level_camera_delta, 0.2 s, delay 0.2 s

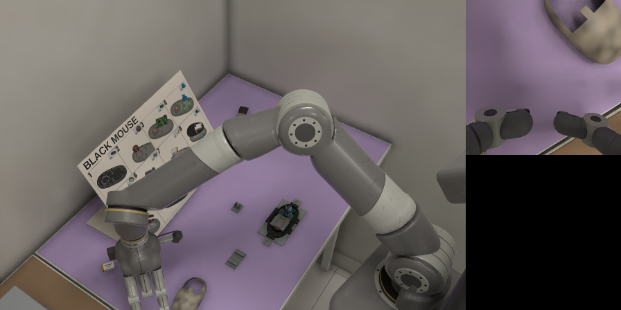R -209 1158 658, 1 100 0, 27 -1 -96, 19, tips 0 -22 158, 30 121 161, 0 20 160, -30 125 157. Base. Camera 1220, 0 74 68, 100 0 0

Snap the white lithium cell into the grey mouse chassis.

R421516534500491501500t500500501i500505496m500500500r500500500 B500500500
